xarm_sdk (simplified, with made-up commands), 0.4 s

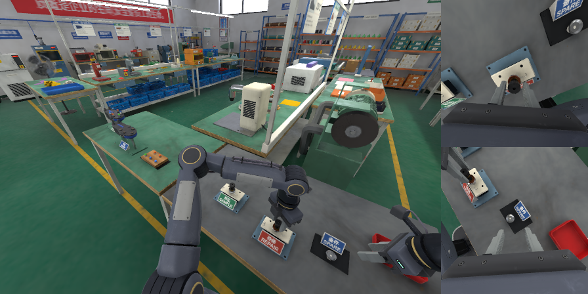R 474 -161 152, 19 38 -91, 89 -46 0, 44. L 437 84 97, 0 0 -100, -52 -85 0, 35. Base. Camera 43 54 666, 65 50 -57, 61 -79 0
right.set_servo_cartesian([474.1, -160.8, 151.6, -179.9, -25.0, 62.4])
right.set_gripper_position(341)
left.set_servo_cartesian([437.3, 83.8, 97.3, 179.9, 0.2, -31.6])
left.set_gripper_position(268)
base.move(0.0, 0.0, 0.0)

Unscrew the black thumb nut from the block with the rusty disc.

right.set_servo_cartesian([474.3, -160.9, 151.4, -179.9, -25.0, 62.4])
left.set_servo_cartesian([437.1, 84.1, 96.5, 179.9, 0.2, -33.2])
left.set_gripper_position(129)
base.move(-0.2, -0.2, 0.0)
